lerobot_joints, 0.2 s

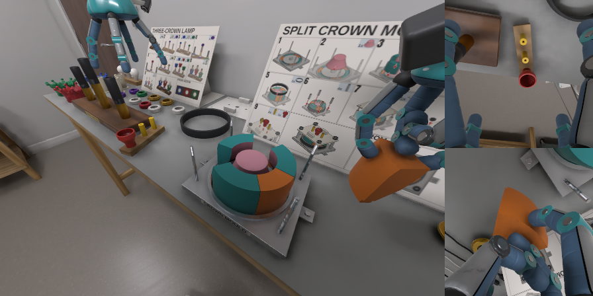R joints 72 50 -67 130 -95 93 -69, 324 -151 141, 0 -1 -100, 95 -31 0, 0, tips 0 22 82, 22 0 123, 0 -5 106, -20 0 123. L joints 100 64 -101 89 -70 74 -21, 510 307 194, 0 0 -100, 50 -87 0, 126, tips 0 73 123, 73 0 123, 0 -73 123, -73 0 123. Torso joints 495. Base. Head 11 38. Camera 161 17 251, 77 16 -62, 20 -98 0
{"right_j1.pos": 72.3, "right_j2.pos": 49.7, "right_j3.pos": -66.9, "right_j4.pos": 129.6, "right_j5.pos": -95.2, "right_j6.pos": 92.9, "right_j7.pos": -68.9, "right_grip.pos": 0, "right_thumb_x.pos": 0.0, "right_thumb_y.pos": 22.2, "right_thumb_z.pos": 81.6, "right_index_x.pos": 21.6, "right_index_y.pos": 0.0, "right_index_z.pos": 123.4, "right_middle_x.pos": 0.0, "right_middle_y.pos": -4.7, "right_middle_z.pos": 105.7, "right_ring_x.pos": -19.8, "right_ring_y.pos": 0.0, "right_ring_z.pos": 123.3, "left_j1.pos": 99.8, "left_j2.pos": 64.0, "left_j3.pos": -101.1, "left_j4.pos": 89.2, "left_j5.pos": -70.2, "left_j6.pos": 74.5, "left_j7.pos": -20.8, "left_grip.pos": 100, "left_thumb_x.pos": 0.0, "left_thumb_y.pos": 72.5, "left_thumb_z.pos": 123.1, "left_index_x.pos": 72.7, "left_index_y.pos": 0.0, "left_index_z.pos": 123.0, "left_middle_x.pos": 0.0, "left_middle_y.pos": -72.6, "left_middle_z.pos": 122.9, "left_ring_x.pos": -72.8, "left_ring_y.pos": 0.0, "left_ring_z.pos": 122.9, "t1.pos": 494.8, "forward.pos": 0.0, "left.pos": 0.0, "turn_left.pos": 0.0, "pan.pos": 11.4, "tilt.pos": 38.2}

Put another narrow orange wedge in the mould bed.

{"right_j1.pos": 76.7, "right_j2.pos": 40.7, "right_j3.pos": -67.3, "right_j4.pos": 123.2, "right_j5.pos": -93.9, "right_j6.pos": 94.5, "right_j7.pos": -70.1, "right_grip.pos": 0, "right_thumb_x.pos": 0.0, "right_thumb_y.pos": 23.1, "right_thumb_z.pos": 85.0, "right_index_x.pos": 12.2, "right_index_y.pos": 0.0, "right_index_z.pos": 119.6, "right_middle_x.pos": 0.0, "right_middle_y.pos": -10.4, "right_middle_z.pos": 101.8, "right_ring_x.pos": -12.2, "right_ring_y.pos": 0.0, "right_ring_z.pos": 120.4, "left_j1.pos": 99.8, "left_j2.pos": 64.0, "left_j3.pos": -101.1, "left_j4.pos": 89.2, "left_j5.pos": -70.2, "left_j6.pos": 74.5, "left_j7.pos": -20.8, "left_grip.pos": 100, "left_thumb_x.pos": 0.0, "left_thumb_y.pos": 72.1, "left_thumb_z.pos": 123.3, "left_index_x.pos": 72.6, "left_index_y.pos": 0.0, "left_index_z.pos": 123.0, "left_middle_x.pos": 0.0, "left_middle_y.pos": -72.5, "left_middle_z.pos": 123.0, "left_ring_x.pos": -72.9, "left_ring_y.pos": 0.0, "left_ring_z.pos": 122.8, "t1.pos": 494.8, "forward.pos": 0.2, "left.pos": 0.0, "turn_left.pos": 0.0, "pan.pos": 11.4, "tilt.pos": 38.2}
